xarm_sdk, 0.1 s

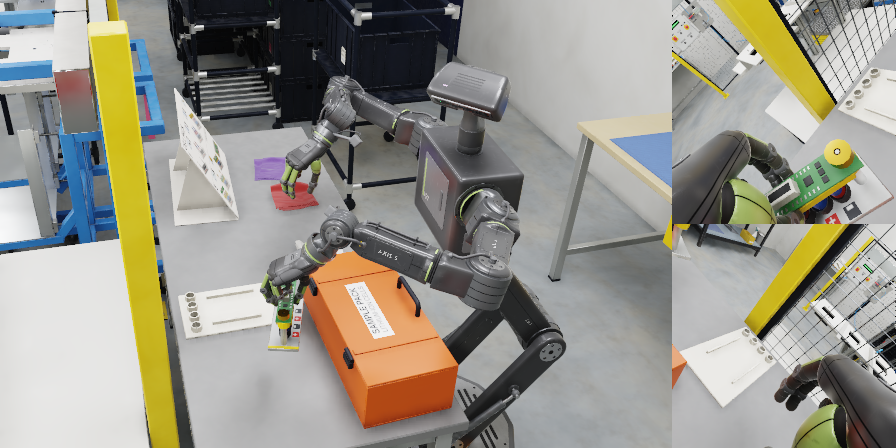R 420 -133 245, 12 5 -99, 92 37 13, 43, tips 15 18 124, 23 76 126, 6 75 125, -10 40 66, -22 39 59. L 536 306 252, 0 0 -100, -96 28 0, 26, tips 16 -29 124, 23 -70 126, 7 -70 125, -10 -43 56, -22 -42 51. Base. Camera 754 1515 1257, -21 -81 -55, -97 23 3
right.set_servo_cartesian([420.1, -133.2, 245.3, 172.4, 0.1, 111.8])
right.set_gripper_position(380)
right.move_thumb(15.3, 17.6, 124.4)
right.move_index(23.5, 75.8, 125.6)
right.move_middle(6.3, 75.2, 125.3)
right.move_ring(-9.7, 40.4, 66.0)
right.move_little(-21.6, 39.4, 59.4)
left.set_servo_cartesian([536.2, 305.5, 251.6, -179.9, -0.2, -106.0])
left.set_gripper_position(228)
left.move_thumb(15.8, -29.0, 123.9)
left.move_index(23.0, -69.9, 125.6)
left.move_middle(6.8, -69.7, 125.1)
left.move_ring(-10.3, -43.1, 56.1)
left.move_little(-21.9, -41.7, 50.7)
base.move(0.0, 0.0, 0.0)

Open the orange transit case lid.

right.set_servo_cartesian([407.8, -133.9, 252.4, 172.1, 0.5, 106.3])
right.set_gripper_position(372)
right.move_thumb(14.7, 17.7, 124.4)
right.move_index(23.5, 75.6, 125.6)
right.move_middle(6.3, 74.9, 125.3)
right.move_ring(-9.7, 40.4, 66.5)
right.move_little(-21.5, 39.4, 59.5)
left.set_servo_cartesian([508.2, 320.1, 256.3, -179.9, -0.2, -109.5])
left.set_gripper_position(97)
left.move_thumb(19.7, -63.0, 108.8)
left.move_index(21.1, -51.1, 120.2)
left.move_middle(5.8, -52.2, 118.2)
left.move_ring(-10.6, -42.6, 55.7)
left.move_little(-21.5, -41.7, 50.6)
base.move(0.1, -0.1, 0.0)
